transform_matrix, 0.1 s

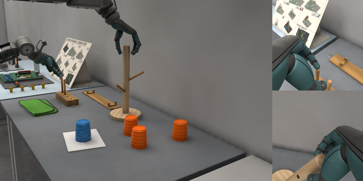R 657 -79 1095, 0 1 -100, 90 -43 0, 39, tips 15 20 124, 21 74 125, 4 74 125, -12 74 121. L 491 302 944, 49 -29 -82, -51 -86 0, 16, tips 15 -25 124, 15 -69 125, 6 -44 74, -10 -40 66. Base. Camera 7 -1094 1262, 55 79 -27, 82 -57 2
right matrix: 0.428 0.904 0.003 0.657 0.904 -0.428 0.010 -0.079 0.010 -0.002 -1.000 1.095; gripper: 0.039; thumb: 0.015 0.020 0.124; index: 0.021 0.074 0.125; middle: 0.004 0.074 0.125; ring: -0.012 0.074 0.121
left matrix: 0.703 -0.512 0.494 0.491 -0.419 -0.859 -0.294 0.302 0.575 -0.001 -0.818 0.944; gripper: 0.016; thumb: 0.015 -0.025 0.124; index: 0.015 -0.069 0.125; middle: 0.006 -0.044 0.074; ring: -0.010 -0.040 0.066
base: 0.000 0.000 0.000

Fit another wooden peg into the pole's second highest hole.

right matrix: 0.427 0.904 0.003 0.657 0.904 -0.427 0.010 -0.079 0.010 -0.002 -1.000 1.095
left matrix: 0.703 -0.511 0.495 0.499 -0.419 -0.860 -0.293 0.291 0.575 -0.001 -0.818 0.933; thumb: 0.015 -0.026 0.125; ring: -0.011 -0.040 0.066
